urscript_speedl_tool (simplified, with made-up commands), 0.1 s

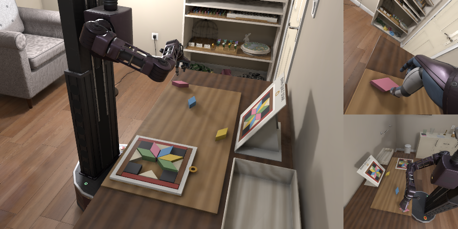R 76 725 1581, 0 100 0, 62 0 79, 32, tips 12 9 104, 12 70 105, 5 37 62, -8 33 56, -18 33 50. Base. Camera 824, 2 54 84, 100 -3 0

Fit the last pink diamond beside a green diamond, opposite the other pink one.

speedl(in_tool([-0.001, -0.001, 0.098, 0.00, 0.00, 0.00]), a=5)
rq_move(154)
set_thumb([0.000, 0.000, 0.000])
set_index([0.000, 0.000, 0.000])
set_middle([0.000, 0.000, 0.000])
set_ring([0.000, 0.000, 0.000])
set_little([0.000, 0.000, 0.000])
set_base([0.000, 0.000, 0.00])
